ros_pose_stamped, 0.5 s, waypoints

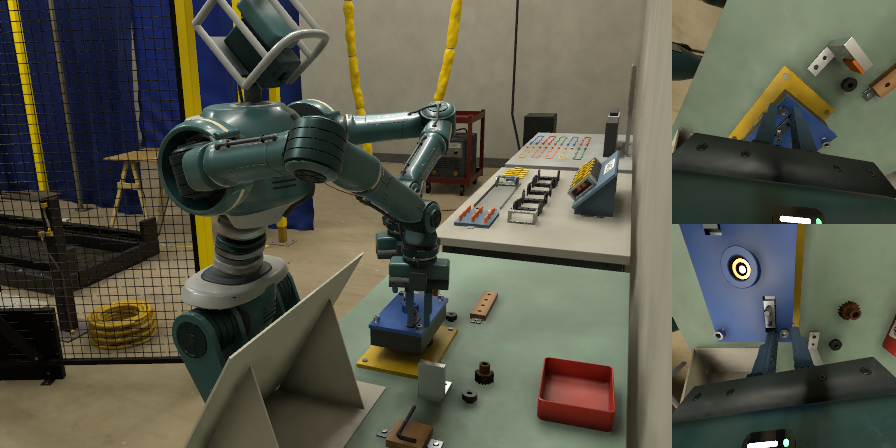R 425 -79 928, -1 0 -100, 97 22 -1, 20. L 337 75 927, 0 0 -100, 89 45 0, 20. Base. Camera 755 -1127 1434, -41 87 -27, 91 42 -3
right_pose: {position: {x: 0.4248, y: -0.0794, z: 0.9284}, orientation: {x: -0.624, y: -0.782, z: 0.003, w: 0.002}}
right_gripper: {position: 0.0202}
left_pose: {position: {x: 0.3372, y: 0.0753, z: 0.9272}, orientation: {x: -0.524, y: -0.852, z: 0.001, w: 0.001}}
left_gripper: {position: 0.0199}
base: {forward: 0.0000, left: 0.0000, turn_left: 0.000}

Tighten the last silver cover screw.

right_pose: {position: {x: 0.4141, y: -0.0791, z: 0.9613}, orientation: {x: -0.310, y: -0.951, z: 0.001, w: 0.000}}
right_gripper: {position: 0.0247}
left_pose: {position: {x: 0.3478, y: 0.0883, z: 0.9603}, orientation: {x: -0.206, y: -0.979, z: 0.001, w: -0.002}}
left_gripper: {position: 0.0235}
